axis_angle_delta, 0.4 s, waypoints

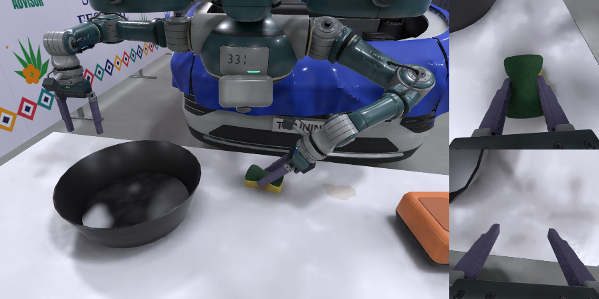R 223 -440 860, 4 0 -100, 2 -100 0, 80. L 245 81 774, -12 -66 -75, -98 18 0, 40. Camera 825 80 1221, -83 -15 -53, -18 98 0

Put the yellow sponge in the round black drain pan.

right position: 0.0 0.0 0.0
left position: -2.3 0.1 -0.1; rotation: 0.37 -0.76 0.54 0.5; gripper: 3.8
